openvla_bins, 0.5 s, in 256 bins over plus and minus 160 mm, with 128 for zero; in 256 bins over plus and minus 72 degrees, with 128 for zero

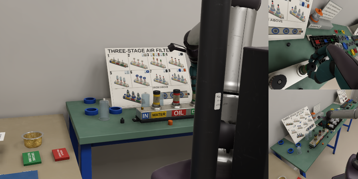R 262 -9 1277, -3 97 23, 50 -18 85, 19, tips 14 28 124, 24 62 125, 6 64 125, -10 42 56, -22 41 51. Base. Camera 409, 2 -97 -23

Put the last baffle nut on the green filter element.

129 128 128 126 224 151 12 128 128 128 128 128 128 128 128 128 128 128 128 128 128 128 128 128 128
